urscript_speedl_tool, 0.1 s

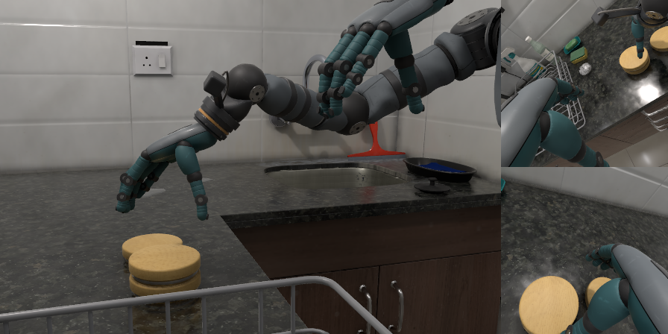R -129 191 661, -9 96 -26, -98 -4 20, 96, tips 15 -15 121, 21 108 122, 4 109 124, -13 110 120, -28 106 101. L 141 31 543, 0 100 0, 96 0 28, 96, tips 15 12 123, 21 -106 124, 4 -106 125, -13 -107 122, -28 -104 102. Camera 299, 0 19 98, 100 0 0

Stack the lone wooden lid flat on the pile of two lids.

speedl(in_tool([0.000, 0.000, 0.000, 0.00, 0.00, 0.00]), a=5) # right
rq_move(0) # right
set_thumb([0.000, 0.000, 0.000]) # right
set_index([0.000, 0.000, 0.000]) # right
set_middle([0.000, 0.000, 0.000]) # right
set_ring([0.000, 0.000, 0.000]) # right
set_little([0.000, 0.000, 0.000]) # right
speedl(in_tool([0.000, 0.000, 0.000, 0.00, 0.00, 0.00]), a=5) # left
rq_move(0) # left
set_thumb([0.000, 0.000, 0.000]) # left
set_index([0.000, 0.000, 0.000]) # left
set_middle([0.000, 0.000, 0.000]) # left
set_ring([0.000, 0.000, 0.000]) # left
set_little([0.000, 0.000, 0.000]) # left
